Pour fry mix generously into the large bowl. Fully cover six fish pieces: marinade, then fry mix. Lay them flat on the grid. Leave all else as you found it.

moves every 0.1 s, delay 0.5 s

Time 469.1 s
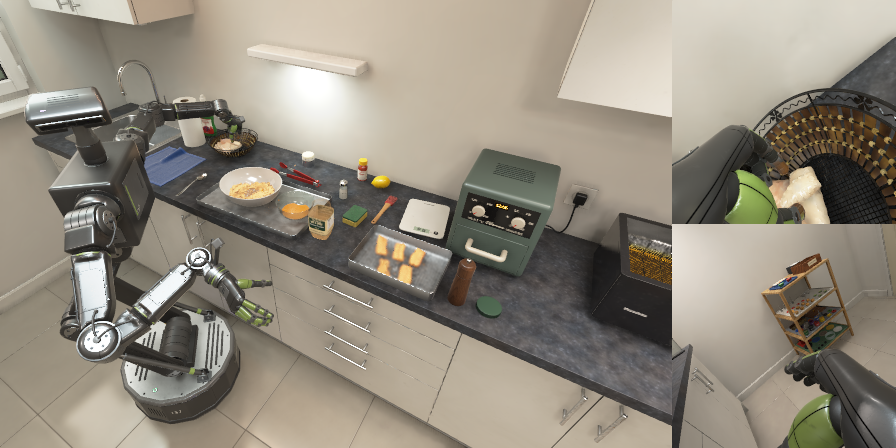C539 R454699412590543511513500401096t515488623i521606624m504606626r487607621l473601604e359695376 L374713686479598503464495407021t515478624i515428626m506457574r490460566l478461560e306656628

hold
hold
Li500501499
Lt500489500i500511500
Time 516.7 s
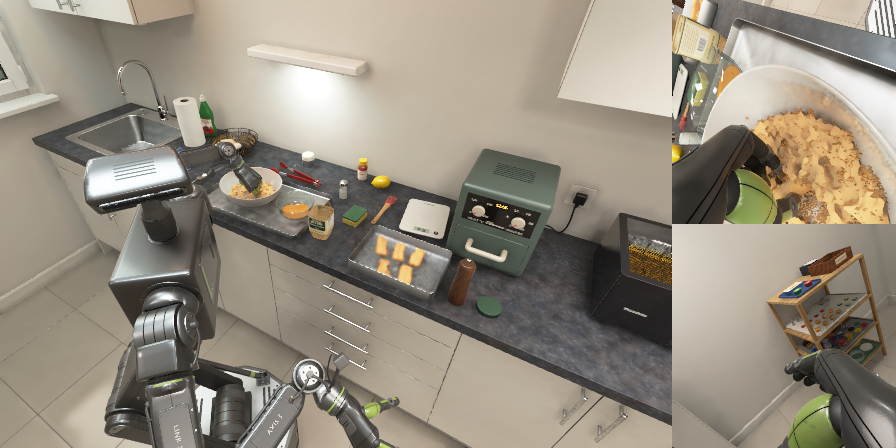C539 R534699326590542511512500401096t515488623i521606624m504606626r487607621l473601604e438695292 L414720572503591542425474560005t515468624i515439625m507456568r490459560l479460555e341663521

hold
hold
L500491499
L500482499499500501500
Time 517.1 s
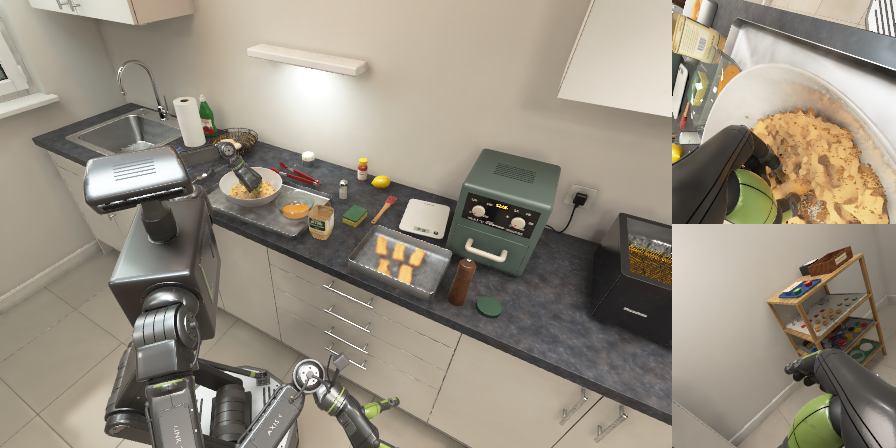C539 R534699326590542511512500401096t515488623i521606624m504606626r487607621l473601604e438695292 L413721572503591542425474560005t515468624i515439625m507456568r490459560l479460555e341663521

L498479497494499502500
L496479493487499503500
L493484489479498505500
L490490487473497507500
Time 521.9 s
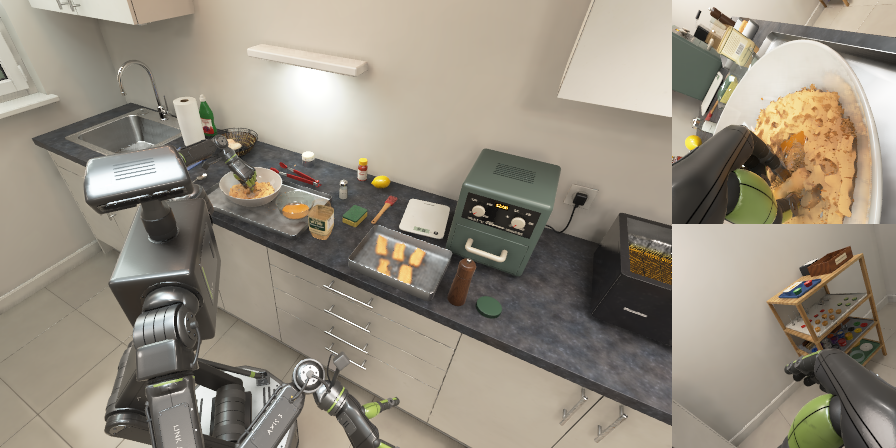C539 R534699326590542511512500401096t515488623i521606624m504606626r487607621l473601604e438695292 L408721581515597519422500563005t515468624i515439625m507456568r490459560l479460555e348666527

Lm500500502r500500502
hold
Lr500500501
hold
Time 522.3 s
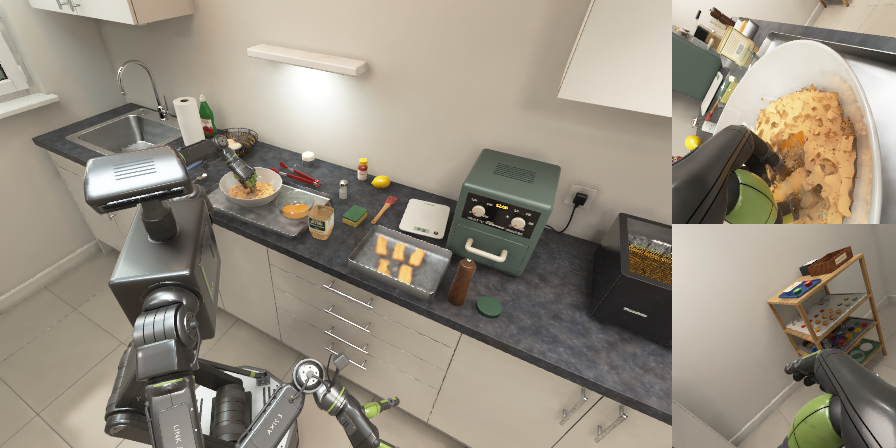C539 R534699326590542511512500401096t515488623i521606624m504606626r487607621l473601604e438695292 L408721581515597519422500563010t515471624i516435625m506456570r490460563l478461557e348666527

Lt500502501
hold
hold
L499500498
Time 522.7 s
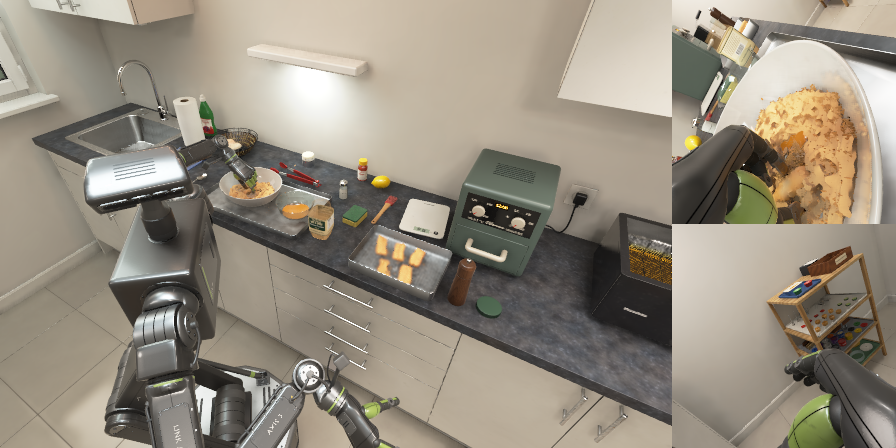C539 R534699326590542511512500401096t515488623i521606624m504606626r487607621l473601604e438695292 L408721581515597519422500563019t515477624i515429625m506457574r490460566l479461559e348666527

L497500496499500501500
L496500495498500501500t500502500
L495500495498500501500
L496501496
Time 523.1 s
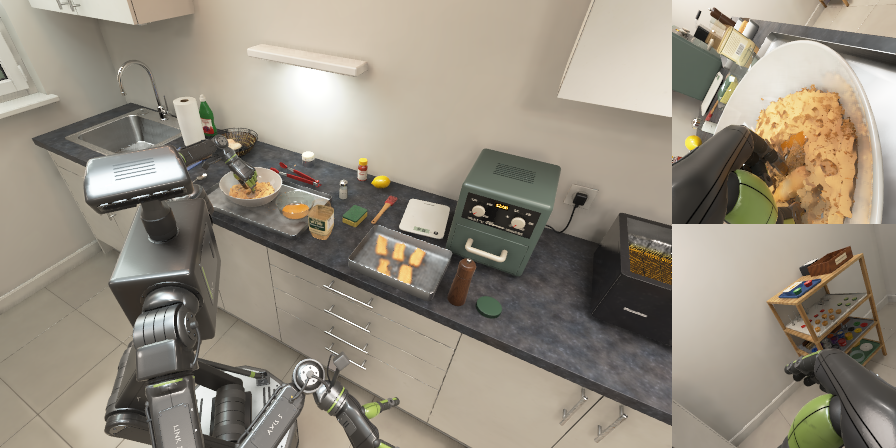C539 R534699326590542511512500401096t515488623i521606624m504606626r487607621l473601604e438695292 L408721581515597519422500563019t515477625i515428625m506457574r490460566l479461559e348666527

L497500497499500501500t501503500
L498500498t501504500
hold
L500500499t502505501
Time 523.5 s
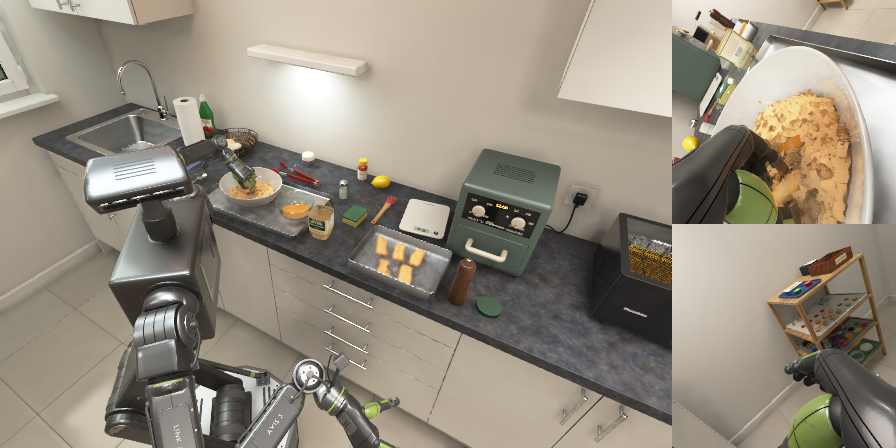C539 R534699326590542511512500401096t515488623i521606624m504606626r487607621l473601604e438695292 L406721579514597517422500563019t514477625i515428625m506457574r490460566l479461559e347666526

hold
Lt502505501
hold
Lt502505501
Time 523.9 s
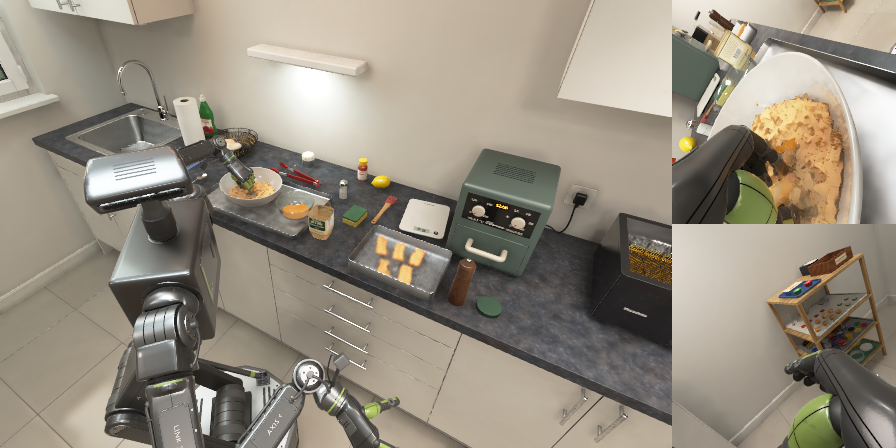C539 R534699326590542511512500401096t515488623i521606624m504606626r487607621l473601604e438695292 L405721578513598516422500563018t514476624i515428625m506457574r490460566l479461559e346665525

Lt501497500i500509500
Lt501496500i500510500
L499500499t501496500i500505500
Lt500496500i500504500
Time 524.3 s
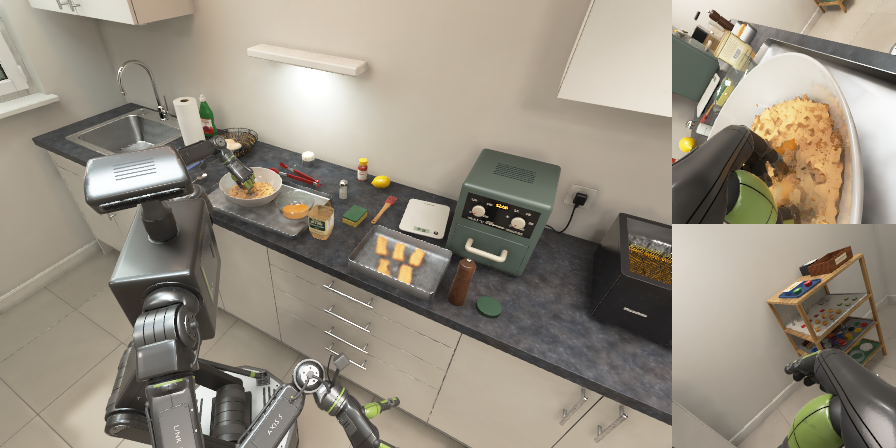C539 R534699326590542511512500401096t515488623i521606624m504606626r487607621l473601604e438695292 L405721578513598516422500563019t514477624i515428625m506457574r490460566l479461559e346665525

Lt501496500
Lt501495500i500503500
Lt501495500
Lt501495499i501506499m500500499r500499499
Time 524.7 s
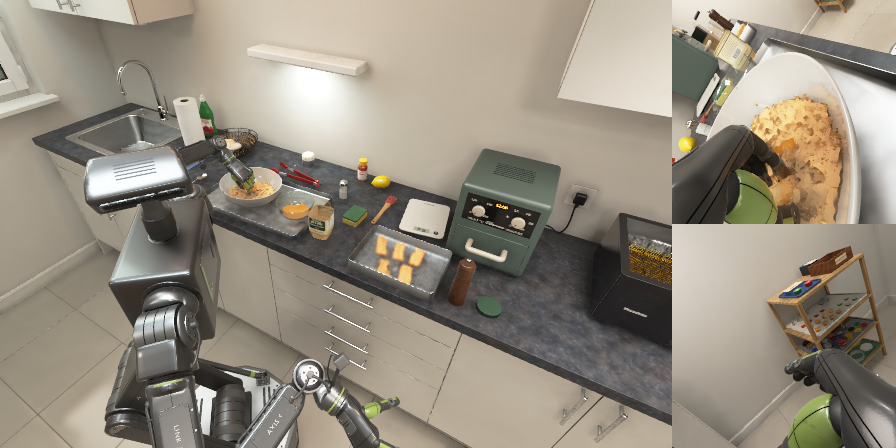C539 R534699326590542511512500401096t515488623i521606624m504606626r487607621l473601604e438695292 L405721578513598516422500563013t514474624i515436626m507457574r490460566l479461559e346665525

Lt501491498i501509498m500500497r500500497l500500498
Li501509498
Lm500500497r500500497l501500497
Lt501493499i501505499m500500497r500500497
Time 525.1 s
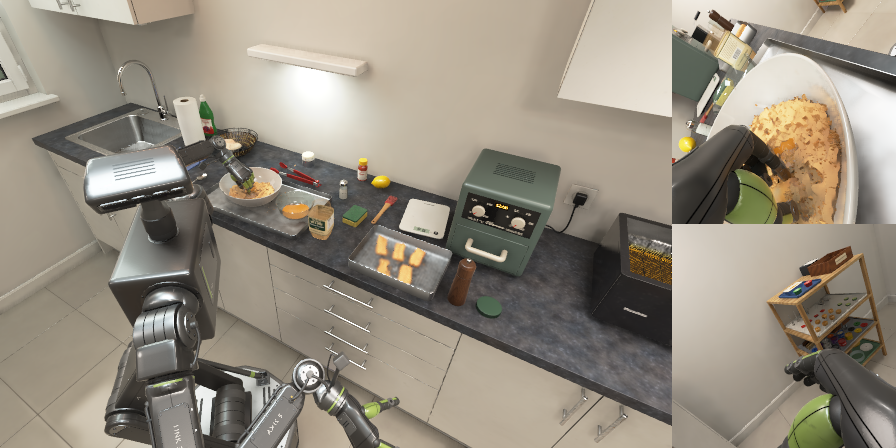C539 R534699326590542511512500401096t515488623i521606624m504606626r487607621l473601604e438695292 L405721578513598516422500563010t514472625i515438626m507457574r490460566l479461559e346665525

L501497499t501495499i501503499m500500497l501499497
L500491498m500500497r500499498l500499498
L498485495i500502499m500500499
L497482492498500498500t500496499i500502500m500500501r500499501l500500501
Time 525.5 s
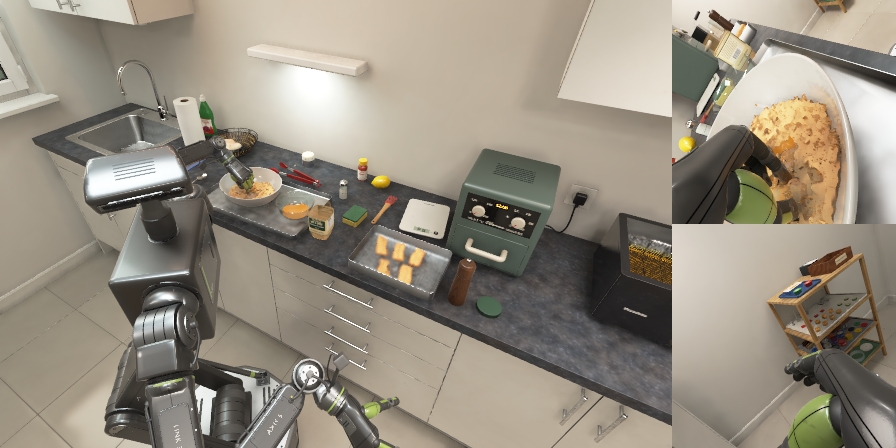C539 R534699326590542511512500401096t515488623i521606624m504606626r487607621l473601604e438695292 L405721578513598516422500563006t515470624i516442625m507457571r490460563l479461558e346665525

L495484488493501496500m500500502
L493490481486502492500i500502500m500500503r500500502l500500502
L493498477482501489500r500500502
L493505478482501489500l500500502
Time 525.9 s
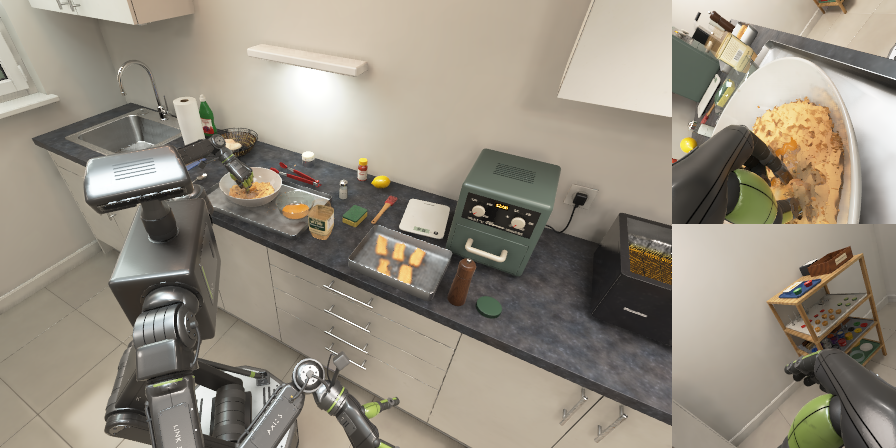C539 R534699326590542511512500401096t515488623i521606624m504606626r487607621l473601604e438695292 L404719577513598516422500563006t515470625i516442625m507456568r490460561l479460555e345665525

L495509484485502492500m500500501r500500502
L498514496493501496500
L500514507499499498500t500497499m500500501
L500508514502499498500
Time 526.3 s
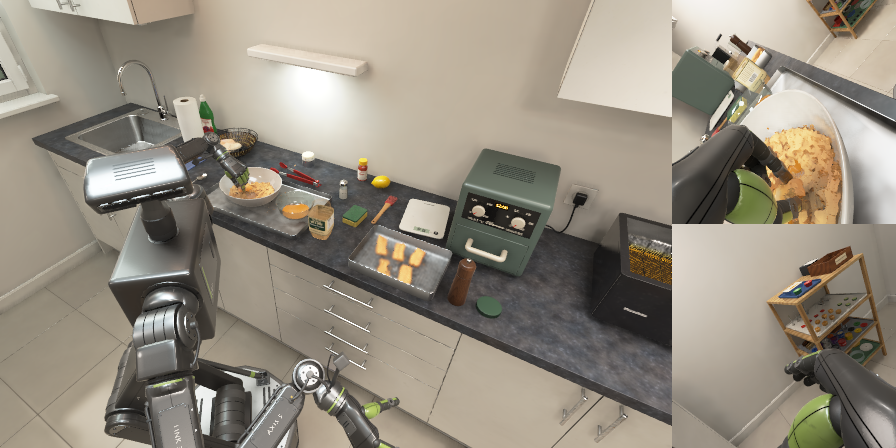C539 R534699326590542511512500401096t515488623i521606624m504606626r487607621l473601604e438695292 L402714570522598501424516563007t515470625i516441626m507456570r490459562l479460556e343665523

L499503517504499499500t501498500
L499501519506498501500
L499500519507498503500
L500500518507499504500m500500501
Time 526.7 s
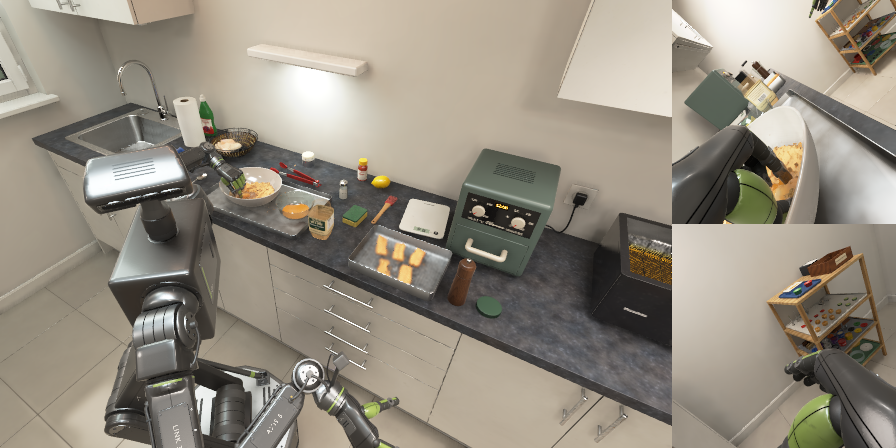C539 R534699326590542511512500401096t515488623i521606624m504606626r487607621l473601604e438695292 L400719565532594485427534559006t515470624i516441626m507456572r490459564l479460558e344671522

L500500515506499503500
L499501509504499502500
hold
hold
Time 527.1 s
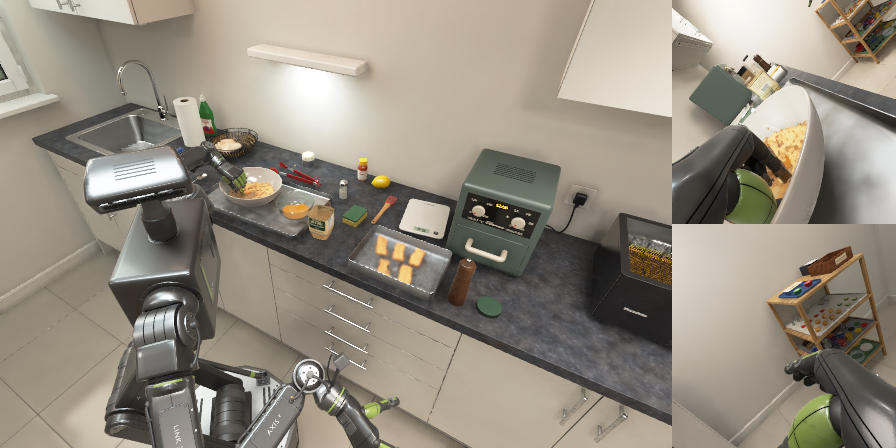C539 R534699326590542511512500401096t515488623i521606624m504606626r487607621l473601604e438695292 L400720573533594492426531560004t515467624i516440626m507456572r490459564l479460558e348672525

Ll500501501
hold
hold
hold
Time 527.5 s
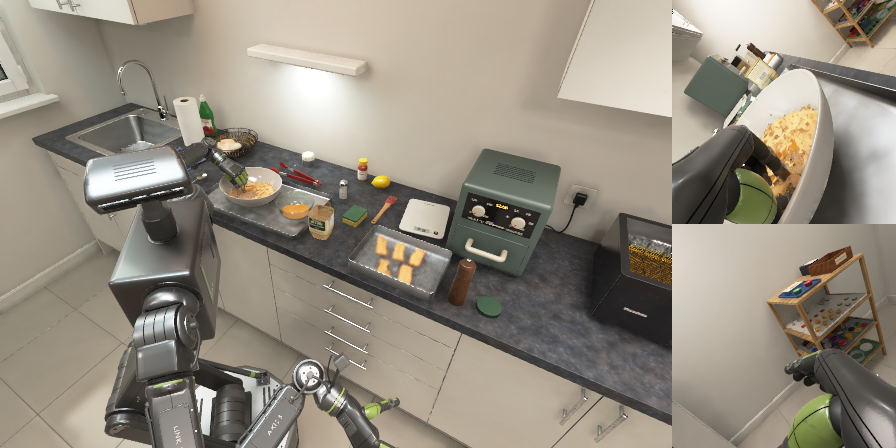C539 R534699326590542511512500401096t515488623i521606624m504606626r487607621l473601604e438695292 L400720578530595498425524561001t516464623i515439627m507456573r490459564l479460558e350670528

L501496499
L502490498
L505487496501500501500
L509486492502500502500
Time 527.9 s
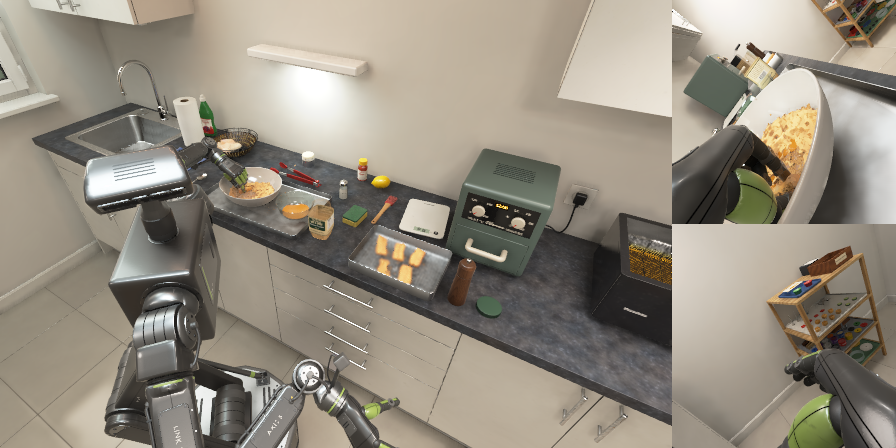C539 R534699326590542511512500401096t515488623i521606624m504606626r487607621l473601604e438695292 L400720578530595499425524561001t516464623i515439627m507456573r490459564l478461559e350670528

L515487488504500504500
L519490484506500506500
L521491483507500507500
L521492483507500506500
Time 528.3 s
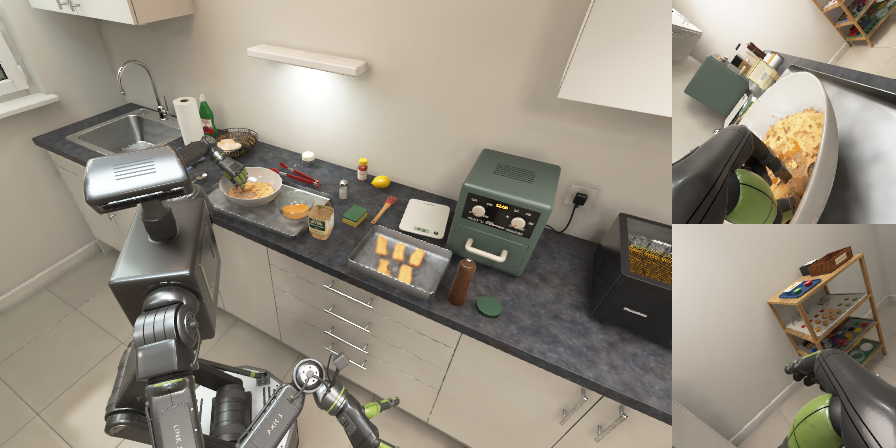C539 R534699326590542511512500401096t515488623i521606624m504606626r487607621l473601604e438695292 L400717578529596499424524561006t515470625i516441626m507456573r490459564l478461559e349669527

L520493484507500506500
L518494486506499506500
L511496491
L504498497501500500500
